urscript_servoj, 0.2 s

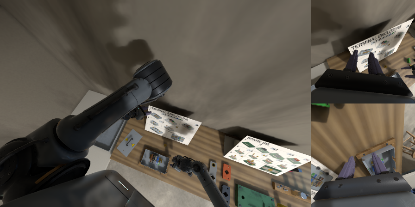R joints 17 34 -70 88 -50 -38 22, 235 -122 71, -11 19 -97, -99 -3 11, 51. L joints 97 -18 147 129 73 -58 -50, 396 231 337, 61 -25 -75, -36 -93 1, 32. Torso joints 757. Base. Camera 210 35 1018, 35 24 -90, 57 -82 0
servoj([0.2943, 0.5986, -1.2132, 1.5392, -0.8673, -0.6682, 0.3767]) # right
rq_move(117) # right
servoj([1.6987, -0.3228, 2.5602, 2.2457, 1.2819, -1.0079, -0.8654]) # left
rq_move(168) # left
set_torso([0.757])
set_base([0.000, 0.000, 0.0000])

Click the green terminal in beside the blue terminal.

servoj([0.3380, 0.5826, -1.1644, 1.4698, -1.0155, -0.8211, 0.5638]) # right
servoj([1.6993, -0.3237, 2.5604, 2.2457, 1.2803, -1.0081, -0.8635]) # left
set_base([0.000, 0.000, -0.0003])
